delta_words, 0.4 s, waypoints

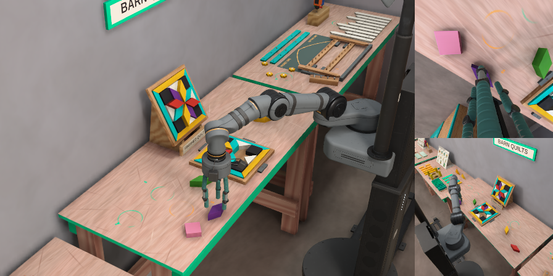R 32 1318 1567, 0 100 0, -76 0 65, 58. Base. Camera 1377, 0 55 83, 100 0 0

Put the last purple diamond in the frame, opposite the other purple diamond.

R down 16 cw 1 B500500500
